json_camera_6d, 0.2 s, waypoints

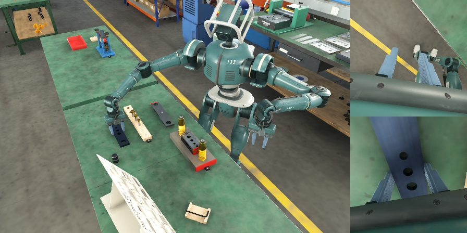R -344 86 1650, 5 80 60, 89 -30 33, 56. L 401 129 1320, 4 79 61, -85 -30 44, 40. Base. Camera 1067, -4 -79 -61
{"right": {"position": [-0.344, 0.086, 1.650], "rotation": [-0.447, -0.520, 0.728, 0.893, -0.304, 0.331], "gripper": 0.056}, "left": {"position": [0.401, 0.129, 1.320], "rotation": [-0.526, 0.533, -0.663, -0.850, -0.295, 0.437], "gripper": 0.040}, "base": [0.000, 0.000, 0.000]}

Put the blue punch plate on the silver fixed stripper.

{"right": {"position": [-0.344, 0.084, 1.649], "rotation": [-0.447, -0.520, 0.728, 0.893, -0.304, 0.331], "gripper": 0.046}, "left": {"position": [0.401, 0.129, 1.320], "rotation": [-0.526, 0.533, -0.663, -0.850, -0.295, 0.437], "gripper": 0.040}, "base": [0.000, 0.000, 0.000]}
